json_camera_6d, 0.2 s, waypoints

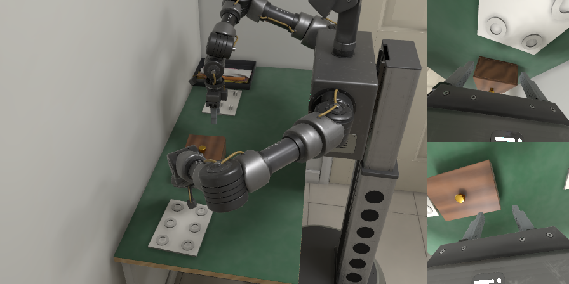R 8 -99 1674, 2 79 61, 15 -61 78, 61. L -60 147 1501, 12 30 95, -99 -6 14, 100. Base. Camera 1120, -4 -79 -61
{"right": {"position": [0.008, -0.099, 1.674], "rotation": [-0.988, -0.075, 0.132, 0.151, -0.606, 0.781], "gripper": 0.061}, "left": {"position": [-0.060, 0.147, 1.501], "rotation": [-0.100, 0.952, -0.290, -0.988, -0.060, 0.143], "gripper": 0.100}, "base": [0.000, 0.000, 0.000]}

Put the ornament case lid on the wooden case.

{"right": {"position": [0.048, -0.143, 1.729], "rotation": [-0.988, -0.062, 0.144, 0.152, -0.606, 0.781], "gripper": 0.061}, "left": {"position": [-0.059, 0.148, 1.501], "rotation": [-0.097, 0.951, -0.295, -0.988, -0.057, 0.141], "gripper": 0.100}, "base": [0.000, 0.000, 0.000]}
